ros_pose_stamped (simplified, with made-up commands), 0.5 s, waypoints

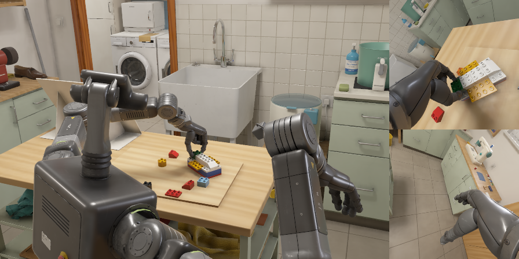R 329 -407 231, 0 0 -100, 98 -20 0, 96, tips 15 -12 123, 21 106 124, 4 106 125, -13 107 122, -28 104 102. L 589 271 61, -1 0 -100, -99 13 1, 16, tips 16 -25 124, 17 -66 126, 7 -45 62, -10 -43 56, -22 -42 51. Base. Camera -296 -776 687, 60 71 -36, 76 -65 -3
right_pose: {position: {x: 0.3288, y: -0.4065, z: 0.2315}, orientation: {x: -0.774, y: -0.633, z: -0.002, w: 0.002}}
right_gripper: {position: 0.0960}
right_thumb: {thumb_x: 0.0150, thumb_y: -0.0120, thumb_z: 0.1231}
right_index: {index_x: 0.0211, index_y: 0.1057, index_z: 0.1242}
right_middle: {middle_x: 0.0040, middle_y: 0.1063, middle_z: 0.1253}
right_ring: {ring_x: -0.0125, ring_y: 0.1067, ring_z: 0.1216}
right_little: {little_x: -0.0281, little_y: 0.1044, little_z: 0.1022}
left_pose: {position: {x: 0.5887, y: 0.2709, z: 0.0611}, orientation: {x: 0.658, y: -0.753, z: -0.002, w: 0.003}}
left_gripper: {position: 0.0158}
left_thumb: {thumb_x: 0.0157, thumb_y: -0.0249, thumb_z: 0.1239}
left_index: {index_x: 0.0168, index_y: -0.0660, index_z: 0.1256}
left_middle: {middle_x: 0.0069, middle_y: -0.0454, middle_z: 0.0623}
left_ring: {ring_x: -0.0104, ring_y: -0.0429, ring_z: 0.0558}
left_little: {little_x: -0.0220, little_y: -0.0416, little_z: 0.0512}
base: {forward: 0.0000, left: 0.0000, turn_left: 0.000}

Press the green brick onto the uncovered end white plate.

right_pose: {position: {x: 0.3303, y: -0.4065, z: 0.2317}, orientation: {x: -0.774, y: -0.634, z: -0.001, w: 0.002}}
left_pose: {position: {x: 0.5891, y: 0.2704, z: 0.0648}, orientation: {x: 0.656, y: -0.755, z: -0.005, w: 0.005}}
left_gripper: {position: 0.0226}
left_thumb: {thumb_x: 0.0148, thumb_y: -0.0196, thumb_z: 0.1241}
left_index: {index_x: 0.0148, index_y: -0.0717, index_z: 0.1257}
left_middle: {middle_x: 0.0069, middle_y: -0.0449, middle_z: 0.0643}
left_ring: {ring_x: -0.0105, ring_y: -0.0425, ring_z: 0.0576}
left_little: {little_x: -0.0210, little_y: -0.0403, little_z: 0.0525}
base: {forward: -0.0002, left: -0.0001, turn_left: 0.000}
